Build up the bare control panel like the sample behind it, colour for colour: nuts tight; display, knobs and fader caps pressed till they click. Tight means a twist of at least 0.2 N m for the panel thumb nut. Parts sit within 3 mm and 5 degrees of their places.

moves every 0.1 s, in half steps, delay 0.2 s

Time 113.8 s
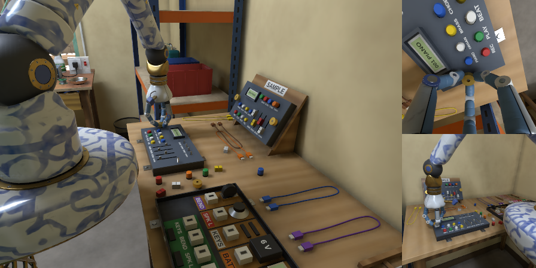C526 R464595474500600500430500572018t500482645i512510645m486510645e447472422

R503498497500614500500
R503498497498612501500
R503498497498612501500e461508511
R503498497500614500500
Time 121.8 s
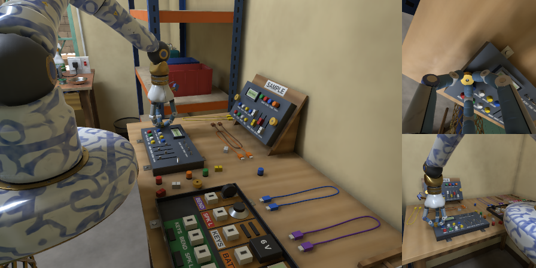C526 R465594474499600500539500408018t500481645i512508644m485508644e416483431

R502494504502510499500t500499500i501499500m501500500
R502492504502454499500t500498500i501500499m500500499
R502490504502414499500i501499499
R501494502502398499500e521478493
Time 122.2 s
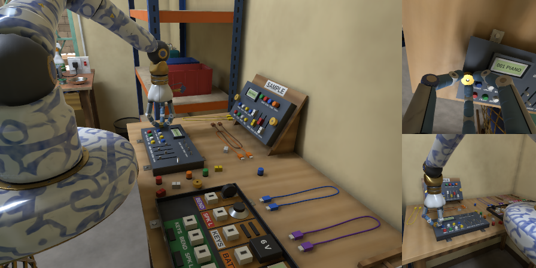C526 R465594474500600500510500400021t500480645i514509645m483509645e413486432

R500496500500394500500
R500498500500394500500t500501500
R500498500500394500500t500500501i502502501m500501501
R499500498500394500500t500499501i504502502m498502502
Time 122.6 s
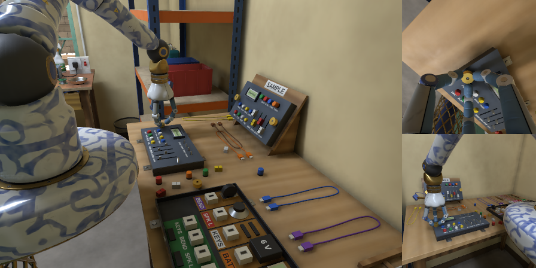C526 R465593475500600500576500435021t500479645i514508644m484508644e417482430

R500500500502394499500e527484492
R500498500502394499500t500499500i502501501
R499500498500392500500i501501501
R500500500500392500500
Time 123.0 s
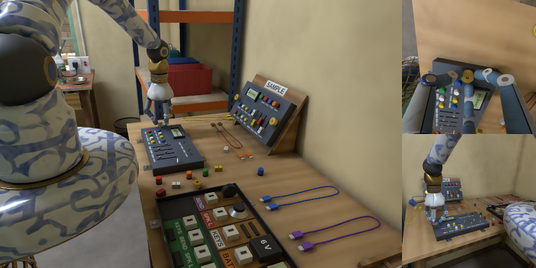C526 R465593475500600500599500511025t500478646i517510645m482510646e424477428

R500500500500394500500i501501500m499501500
R497498499500394500500t500499500i501501500
R499498498500394500500i502501500m498501500e527492492
R500500500500394500500m499501501
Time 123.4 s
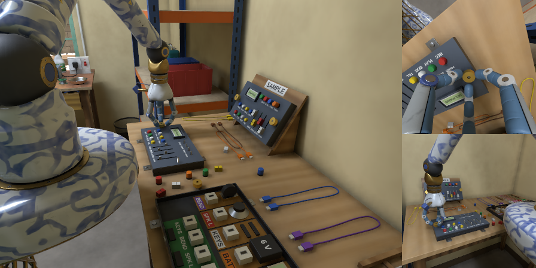C526 R465593474500600500560500580027t500478646i518511646m482511646e432474426

R500500500499394498500i501500501
R499500498499394498500
R499500498500394500500
R499500498500394500500
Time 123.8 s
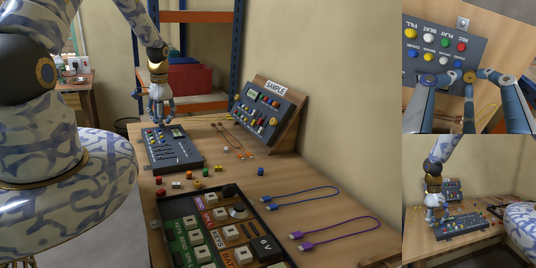C526 R465593474500600500484500599030t500477646i520512646m480512647e438472424

R500500500500398500500t500501501i499499500m501499500
R500504500500418500500t500503499i494497498m506496498
R500508500500440500500t500501501i498499500m502498500
R500508500500468500500t500505500i496498500m504497500
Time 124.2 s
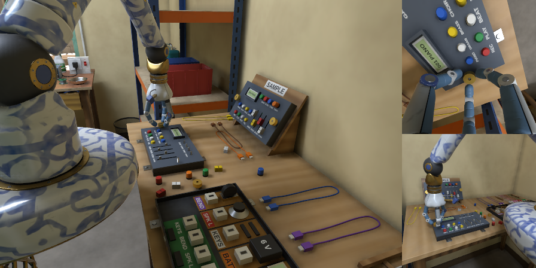C526 R465593474500600500419500559029t500478647i520511647m481511647e446471422

R499506498500490500500i497498500m500501500e497502503
Rt500505500i496498500
R499500498500500500500t500503499i496498498m505498498
Rt500508496i489494494m514492494
